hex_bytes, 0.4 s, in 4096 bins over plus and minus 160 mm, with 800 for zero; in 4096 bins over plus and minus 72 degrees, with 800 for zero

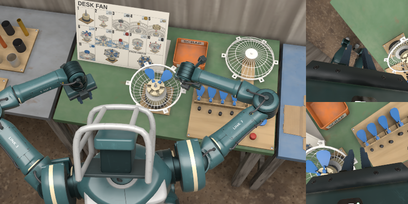R 109 1423 763, 15 95 28, 87 0 -49, 18. L -314 1346 663, -1 100 1, 88 0 47, 29. Base. Camera 1574, -3 90 43, 100 4 0

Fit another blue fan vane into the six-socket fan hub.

91ACFA98E84B7F86F9D58800800800800800800BC2800800800
